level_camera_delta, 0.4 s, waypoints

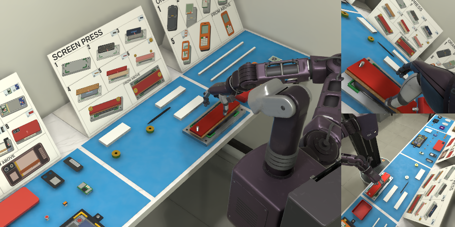R 153 1037 1207, -2 100 2, -76 -3 65, 61, tips 13 3 105, 20 76 106, 6 76 106, -9 35 54, -19 33 49. Base. Camera 1105, 0 66 75, 100 0 0

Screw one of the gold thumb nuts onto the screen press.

R499499501500500500499t500500500i500501500m499499500r500499501l500500500 B500500500
